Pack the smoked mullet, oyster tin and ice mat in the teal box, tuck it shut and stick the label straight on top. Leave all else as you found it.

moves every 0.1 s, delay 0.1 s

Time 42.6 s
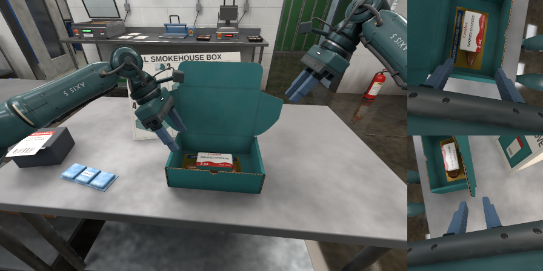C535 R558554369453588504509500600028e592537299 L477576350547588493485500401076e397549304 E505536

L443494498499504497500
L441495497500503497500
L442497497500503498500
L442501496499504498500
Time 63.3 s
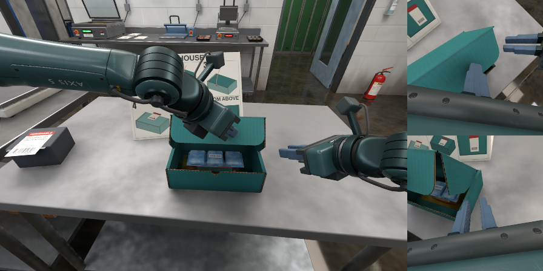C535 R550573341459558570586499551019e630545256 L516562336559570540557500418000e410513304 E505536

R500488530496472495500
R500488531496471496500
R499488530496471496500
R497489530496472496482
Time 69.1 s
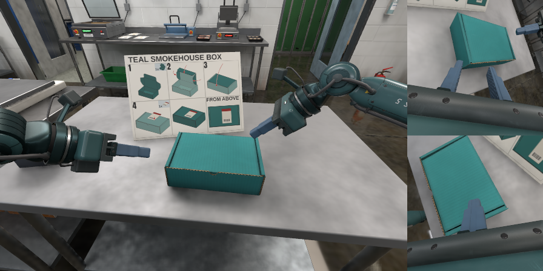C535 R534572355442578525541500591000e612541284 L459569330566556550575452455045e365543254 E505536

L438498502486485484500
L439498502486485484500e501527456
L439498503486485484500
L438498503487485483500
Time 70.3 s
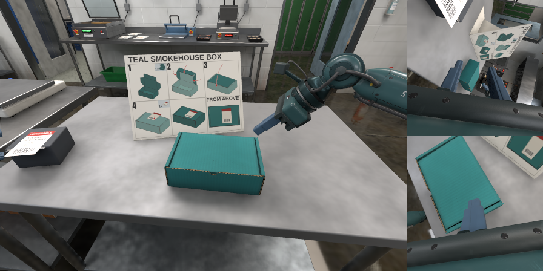C535 R535571356444579526542500591000e612540284 L380566334563537569519407532045e367560226 E505536

L442498504490486484500e497494511
L454499503492489487500
L468499502494492491500
L484499501497495496500
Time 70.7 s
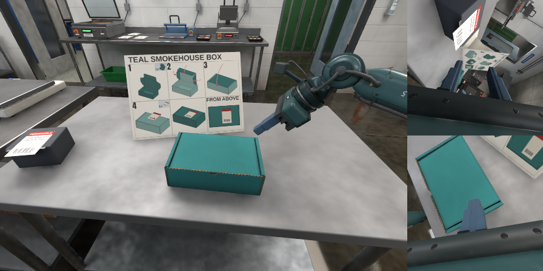C535 R535571356444579526542500591000e612540284 L360565335558534574495411544045e366557230 E505536

L495499501
hold
hold
hold
L503510505
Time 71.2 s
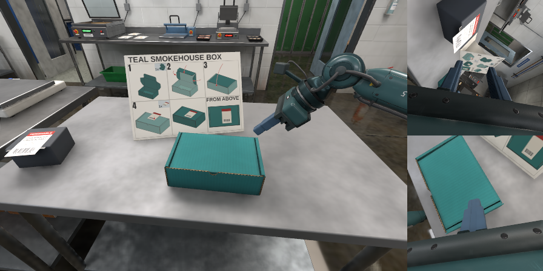C535 R535571356444579526542500591000e612540284 L359565336557534575493411545045e366557230 E505536

L507520510
L512529515
L514533518
L515528520
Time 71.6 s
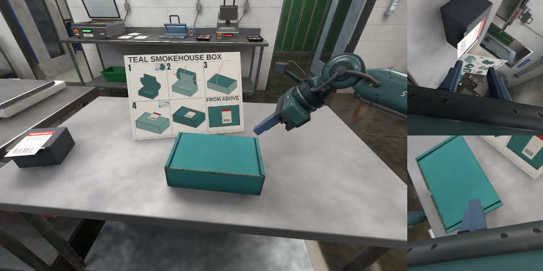C535 R535571356444579526542500591000e612540284 L363574340557534575493411545045e366556233 E505536

L514519520500499500500
L513511518
L511508515
L507505510
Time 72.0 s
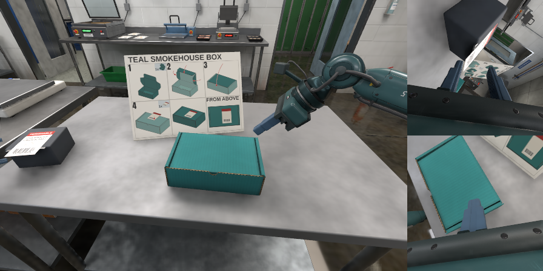C535 R535571356444579526542500591000e612540284 L369582348557533575493411545045e365554238 E505536

hold
hold
L499500499500500500460
L500500500500500500460
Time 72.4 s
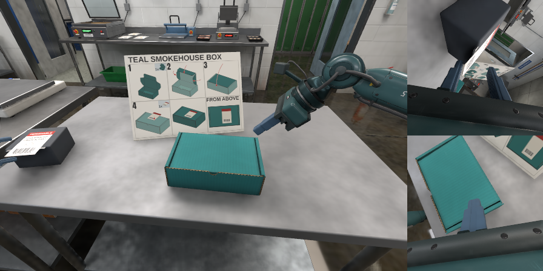C535 R535571356444579526542500591000e612540284 L370583350557533575493411545045e365554239 E505536

L500500500500500500460
L500500500500500500463
hold
hold
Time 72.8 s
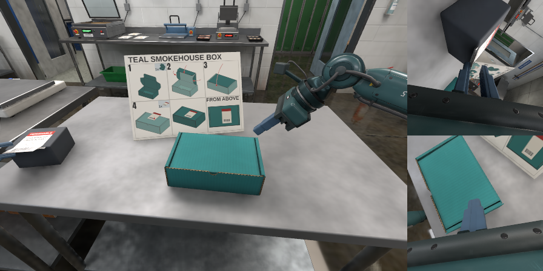C535 R535571356444579526542500591000e612540284 L370583350556533575493411545009e365554239 E505536

hold
hold
hold
hold
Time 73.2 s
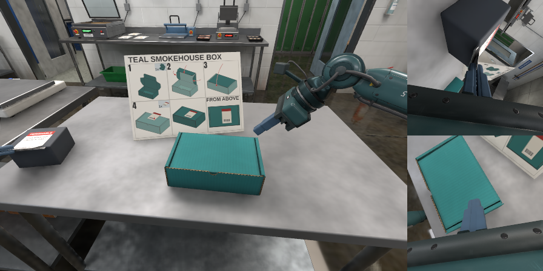C535 R535571356444579526542500591000e612540284 L370583350557533575493411545000e365554239 E505536

L500491498
L501480494
L504468487
L510459486501502500500
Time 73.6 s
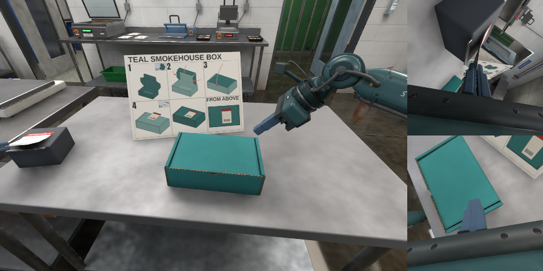C535 R535571356444579526542500591000e612540284 L370575347556533576493411545000e365554235 E505536

L523460501504505500500
R500500500 L536466520507508500500
L544471534509510501500
L547476536510511501500
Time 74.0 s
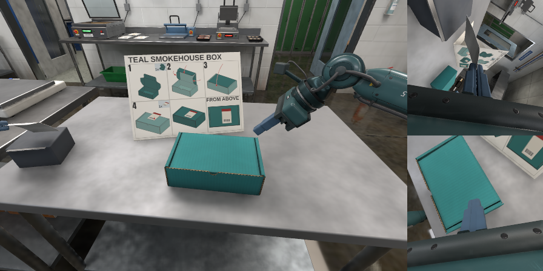C535 R535571356444579526542500591000e612540284 L383560353564527572498407537000e364551240 E505536

L550481533509510500500
L555485527508509500500
L559491518506507500500
L560498509505505500500
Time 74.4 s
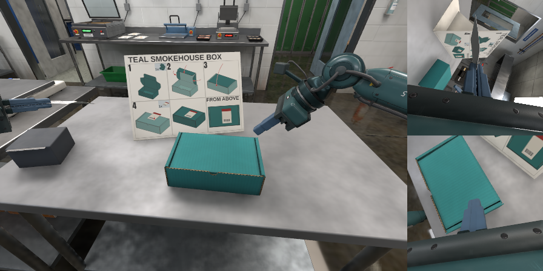C535 R535571356444579526542500591000e612540284 L406554364573520566502404527000e365543253 E505536

L562504500503503500500
L562508493
L560510488
L560512487
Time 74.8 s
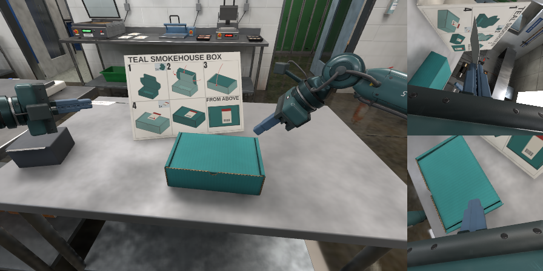C535 R535571356444579526542500591000e612540284 L432557362575518564503403524000e366542256 E505536

L559512487
L560512486
L560512486
L560512487
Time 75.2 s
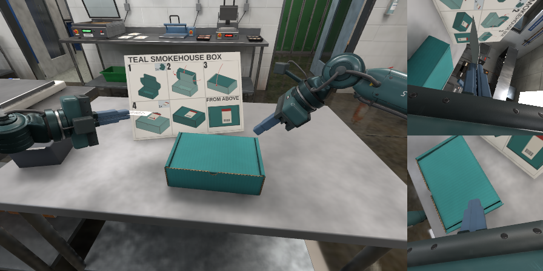C535 R535571356444579526542500591000e612540284 L457562356575518564502403524000e368540264 E505536

L561513487500500501500
L561513487e520500543
L561513486e525502546
L560513487
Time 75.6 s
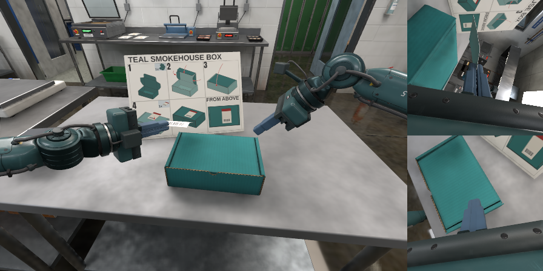C535 R535571356444579526542500591000e612540284 L482567350575518564503403524000e376539281 E505536

L559510487
L556511487
L544509490
L531506493
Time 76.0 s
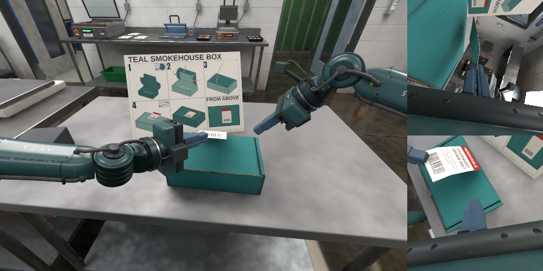C535 R535571356444579526542500591000e612540284 L504571345575518564502403524000e391541299 E505536

L517503496
hold
hold
hold
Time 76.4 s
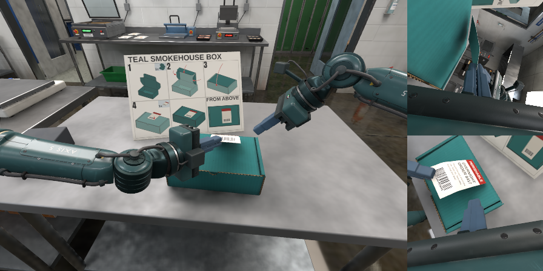C535 R535571356444579526542500591000e612540284 L509572344575518564502403524000e395542303 E505536

hold
R491503502500501500500 L499506498e500501500
R480506506 L499512496
R466509510500501500500 L499516494
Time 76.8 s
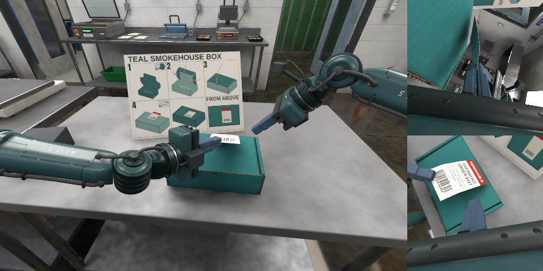C535 R531572357444579526543500590000e610540287 L508573343575518564502403524000e395542303 E505536

R459512513500502500500e474499523 L500516494
R459517512e474500521 L500517494
R467520510 L499515495500500501500
R481521506500501500500 L499510497
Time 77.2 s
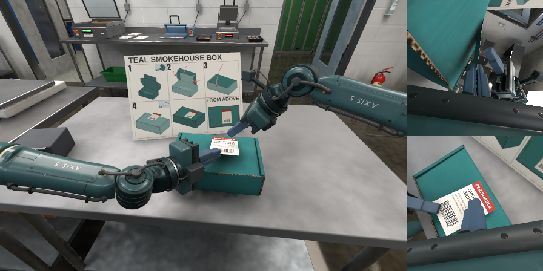C535 R516579362445579527544500590000e600542295 L508581341575518564502403524000e396548303 E505536

R493517502
R500513500
R501511500
R500506500
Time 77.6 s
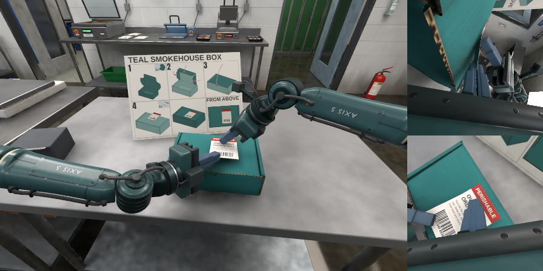C535 R514585362445579528545500589000e598544296 L508582341575518564503403524000e395549303 E505536

R500506500
hold
L500500499
hold
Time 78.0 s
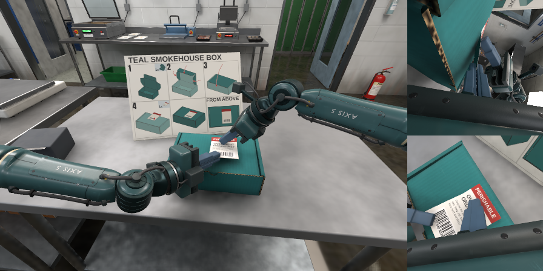C535 R514585362445579528545500589000e598544296 L508582341575518564503403524000e395549303 E505536

Le497513496
L501500499e492529491
Le493534489
L501501499500501500500e494532488
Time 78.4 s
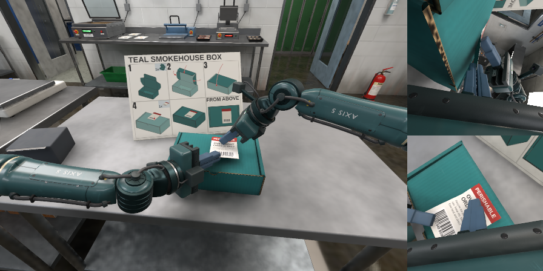C535 R514584362445579528545500589000e599544296 L508581341574518564503403524000e394557300 E505536

Le496530488
L501500498e498531487
L501500498500501499500e500532486
Le501531486
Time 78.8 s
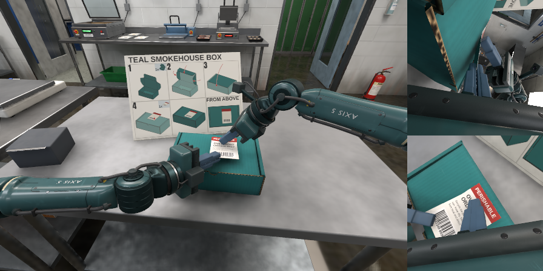C535 R514585362445579528545500589000e599544296 L508582341574518565503403524000e393570295 E505536

Le502531485
Le505531485
L502500498e507531484
Le509531483
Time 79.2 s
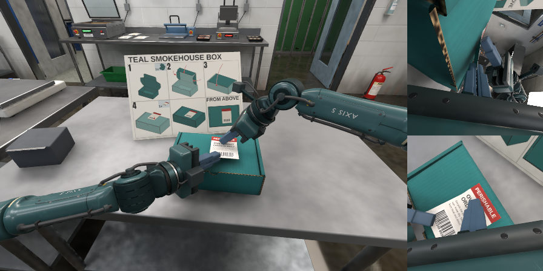C535 R514584362445579528545500589000e599544296 L508581341574518565503403524000e395582289 E505536

R500505500 Le511531482
L503499497e513530482
Le516530482
L503499497500502499500e518530480
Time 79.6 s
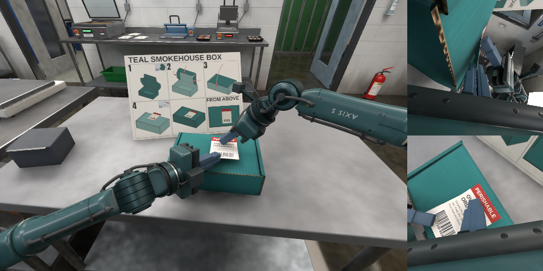C535 R514585362445579528545500589000e599544296 L508582341574518565503403524000e400595282 E505536

Le521531479
Le524529479
L504499497e528528478
L504499497500502499513e531526477
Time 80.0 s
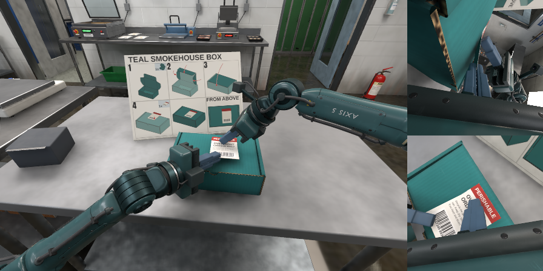C535 R514584362445579528545500589000e599544296 L508581341574518565503403524000e410607273 E505536

L504499497e526519483
R500506501 L502498498e513509493
L500498500e504501499
hold
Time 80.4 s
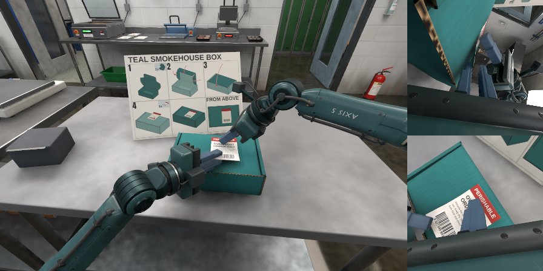C535 R514584362445579528545500589000e599544296 L508581341575518564503403524013e417612269 E505536

hold
hold
L496500496
L490499490
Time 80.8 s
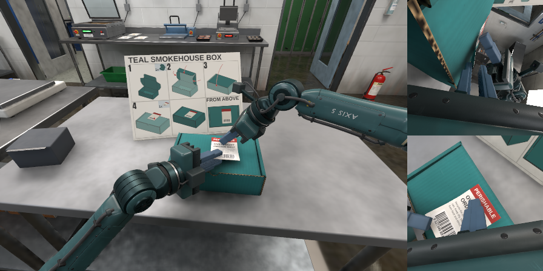C535 R514585362445579528545500589000e599544296 L508581340575518564503403524013e416612268 E505536

L481494485
L473486485
L466478489
L461473495e463479500
